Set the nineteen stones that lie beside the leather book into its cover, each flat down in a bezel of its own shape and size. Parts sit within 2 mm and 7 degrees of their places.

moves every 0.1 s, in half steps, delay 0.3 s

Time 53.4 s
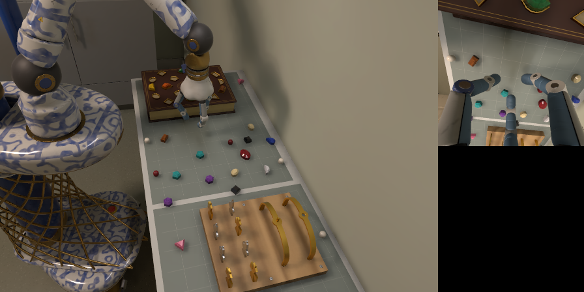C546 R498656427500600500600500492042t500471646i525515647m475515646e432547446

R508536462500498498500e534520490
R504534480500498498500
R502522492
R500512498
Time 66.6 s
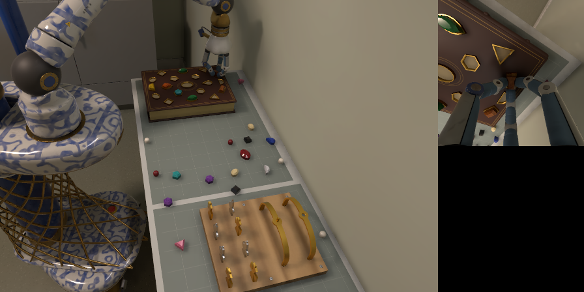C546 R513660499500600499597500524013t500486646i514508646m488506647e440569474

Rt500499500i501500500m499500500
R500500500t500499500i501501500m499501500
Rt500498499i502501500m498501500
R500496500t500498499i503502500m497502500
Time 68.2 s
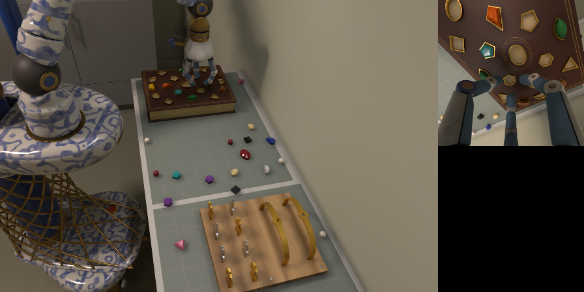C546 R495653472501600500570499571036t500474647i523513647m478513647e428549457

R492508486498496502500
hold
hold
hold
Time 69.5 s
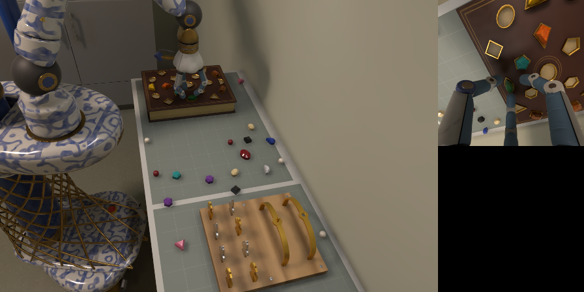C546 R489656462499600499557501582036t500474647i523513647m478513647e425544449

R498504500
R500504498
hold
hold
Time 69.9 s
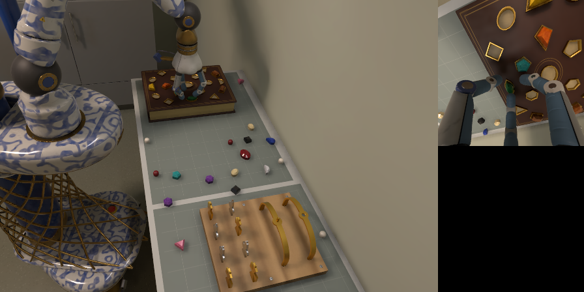C546 R488657462499600500557501582036t500474647i523513647m478513647e425544449

R498500500t500499500i500501500m498500501
R500490498t500497500i503502500m495502501
R508480494500500500500m495502501
R530482480m497502500
R554490466t500499500m499501500
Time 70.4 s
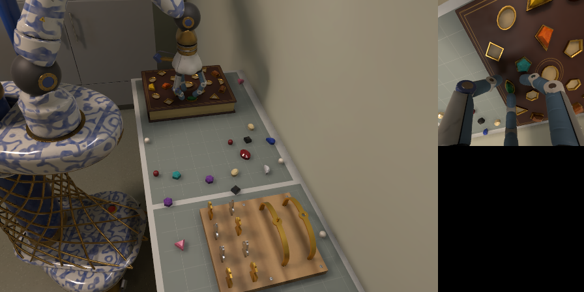C546 R488657462500600500557501582036t500474647i523513647m478513646e425544449

R580498449
R598500435500498500500m501500500e568536504
R608502429500490500500e578544497
R608506429500482498500e582548485
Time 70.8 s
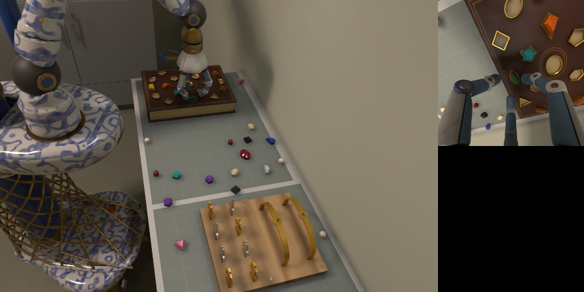C546 R494654458500600500557501582043t500471647i525515647m474515647e428545448

R606514429500476498500e584552477
R602520433500474498500
R590530443500476498500
R572538452500480498500
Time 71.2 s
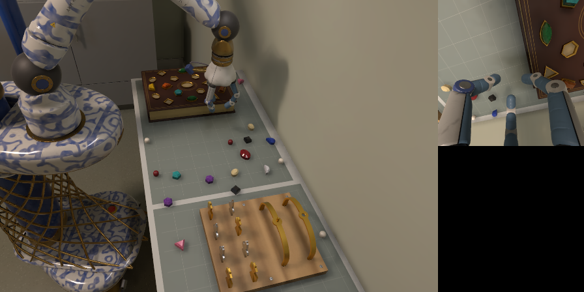C546 R516654444499600500551501586043t500471647i526515647m475515647e444554447

R548544468500486496500
R530544482500490496500
R514534494
R504522498500498498500
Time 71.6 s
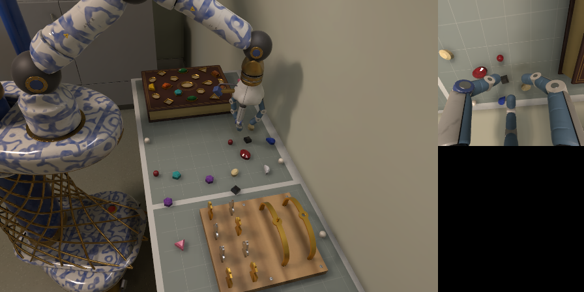C546 R535660431498600499536501593043t500471647i526515647m475515647e461568440

hold
hold
hold
hold
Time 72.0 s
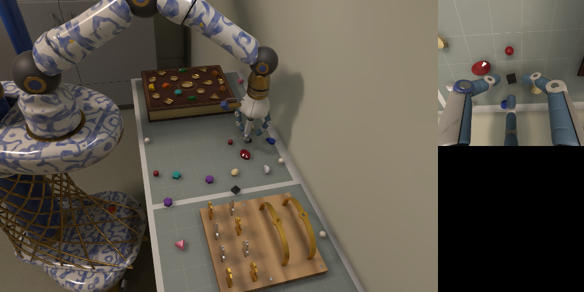C546 R539668428499600499531501595043t500471647i526515647m475515647e465573439

R500512500500502500500t500503500i497499500m503498500
R500524500t500505500i495498500m505497500
R500526500500502500500t500505500
R500518500t500505500i496497500m505497500
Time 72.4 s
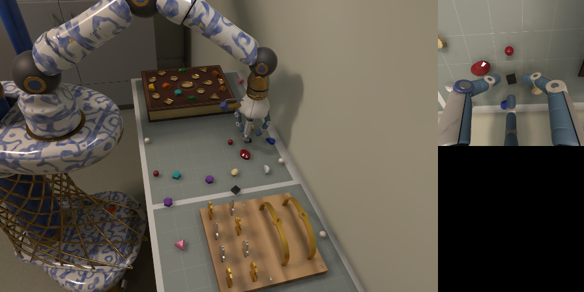C546 R539668428500600499532501595042t500471647i526515647m475515647e465573439

R498510500t500505500i496497500m505497500
Rt500505500i496497500m505497500
R500500500t500505500i495497500m505497500
Rt500505500i495497500m505497500
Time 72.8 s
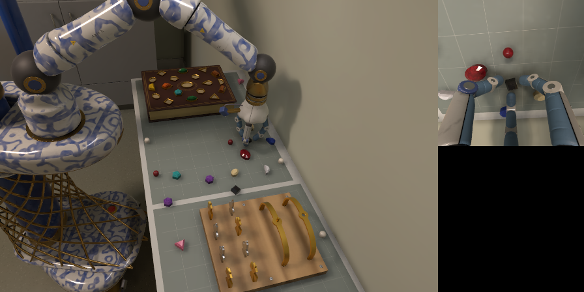C546 R539673428499600499533501595030t500477647i521512647m480512647e466575439

Rt500505500i495497500m505497500
Rt500502499i497498498m503498498
Rt500505497i493496496m507495496
Rm508495495
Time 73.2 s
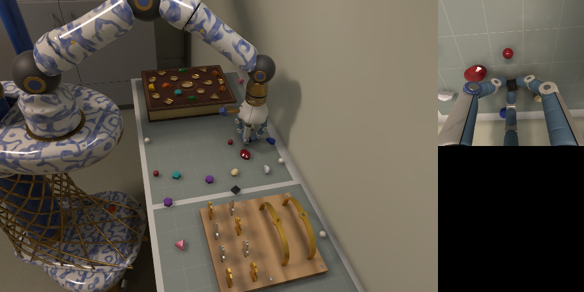C546 R539673428499600499533501595020t500482647i516509647m485509648e466575439

R500498500m507496496
R498482500
R494464502500496500500
R482452506500486500500
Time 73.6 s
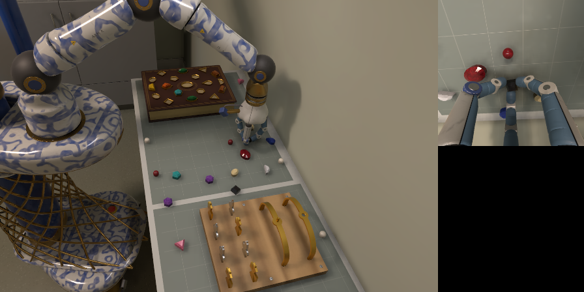C546 R539674428499600499533501595019t500482646i516509647m486508647e466575439

R466450514500478500500e466458508
R448454522500472500500e452446512
R430460528500466502500
R412468537500458502500
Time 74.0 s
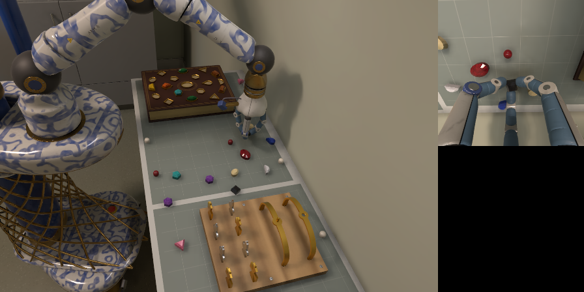C546 R536666429500600499526501596019t500482646i516509647m486508646e463570439

R398476543500454502500
R386482547498450502500
R382488547498452502500
R380494549500466502500
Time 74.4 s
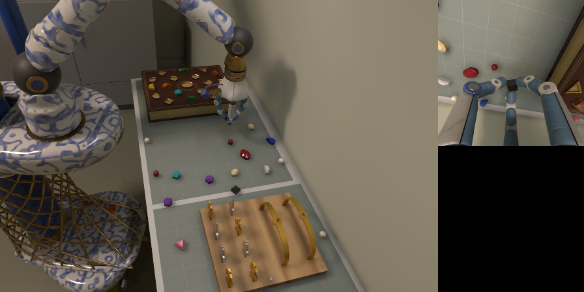C546 R520658436500600500499500600019t500482646i516509647m486508646e451557440

R380496549500484502500
R384498547
R396502543
R422504533
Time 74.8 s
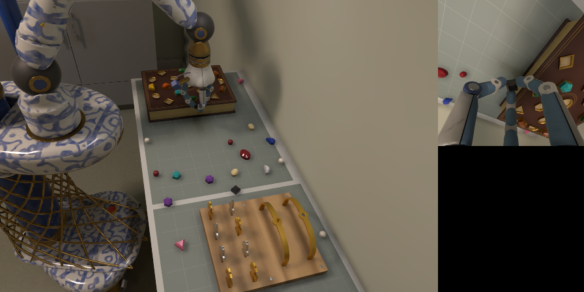C546 R495656446501600499471501596019t500482646i516509647m486508646e433545439

R448504522
R474506512
R490508504
Ri494495497
